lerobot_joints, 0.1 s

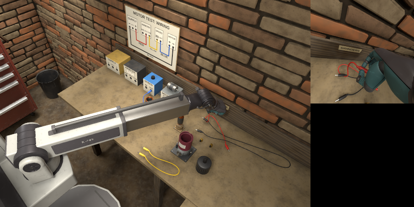R joints 25 89 270 7 -51 4, 850 -329 998, 8 15 -99, 88 -47 0, 0, tips 18 37 104, 19 58 104, 7 33 74, -8 29 67, -17 31 59. Torso joints 704. Base. Camera 23 -653 1957, 50 46 -74, 69 -73 1
{"j1.pos": 25.2, "j2.pos": 89.1, "j3.pos": 269.7, "j4.pos": 7.5, "j5.pos": -51.5, "j6.pos": 3.5, "grip.pos": 0, "thumb_x.pos": 18.0, "thumb_y.pos": 36.6, "thumb_z.pos": 103.7, "index_x.pos": 19.0, "index_y.pos": 58.1, "index_z.pos": 104.0, "middle_x.pos": 6.7, "middle_y.pos": 32.5, "middle_z.pos": 74.4, "ring_x.pos": -7.9, "ring_y.pos": 28.9, "ring_z.pos": 67.1, "little_x.pos": -16.8, "little_y.pos": 31.0, "little_z.pos": 59.0, "t1.pos": 704.2, "forward.pos": 0.0, "left.pos": 0.0, "turn_left.pos": 0.0}

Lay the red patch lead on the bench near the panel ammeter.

{"j1.pos": 21.7, "j2.pos": 92.5, "j3.pos": 254.9, "j4.pos": 5.8, "j5.pos": -54.7, "j6.pos": 7.1, "grip.pos": 0, "thumb_x.pos": 18.0, "thumb_y.pos": 42.6, "thumb_z.pos": 99.7, "index_x.pos": 19.8, "index_y.pos": 51.2, "index_z.pos": 100.1, "middle_x.pos": 6.8, "middle_y.pos": 32.6, "middle_z.pos": 71.4, "ring_x.pos": -7.8, "ring_y.pos": 28.9, "ring_z.pos": 63.1, "little_x.pos": -16.1, "little_y.pos": 30.9, "little_z.pos": 58.1, "t1.pos": 704.2, "forward.pos": 0.0, "left.pos": 0.0, "turn_left.pos": 0.0}
